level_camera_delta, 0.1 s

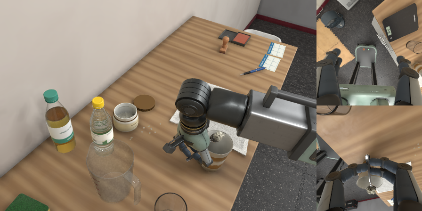R 125 592 430, 15 98 15, -60 -2 80, 2, tips 0 -11 130, 12 8 131, -12 8 131. L 150 387 -36, 0 100 0, -36 0 93, 126, tips 0 75 145, 12 -74 147, -12 -74 147. Camera 712, 4 69 72, 100 -5 0

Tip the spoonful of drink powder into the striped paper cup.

R506501496500497498498t500503498i500497499m500499498 L500500500
